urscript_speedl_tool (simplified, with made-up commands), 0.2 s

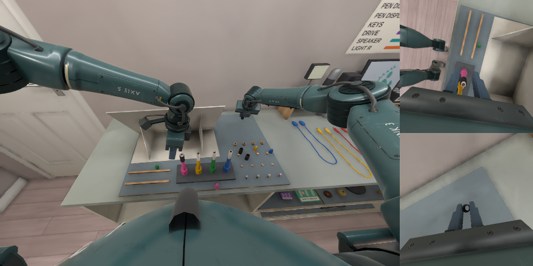R 245 467 601, 10 86 49, 98 0 -21, 16. L -95 378 279, -23 97 -5, -8 3 100, 29. Base. Head -4 46. Camera 557, 0 71 70, 100 0 0

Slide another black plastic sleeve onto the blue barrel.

right: speedl(in_tool([-0.077, -0.011, -0.199, -0.11, -0.02, 0.17]), a=5)
right: rq_move(255)
left: speedl(in_tool([0.103, -0.004, -0.012, -0.10, -0.10, 0.71]), a=5)
left: rq_move(188)
set_base([0.000, 0.000, 0.00])
set_head([0.00, 0.00])
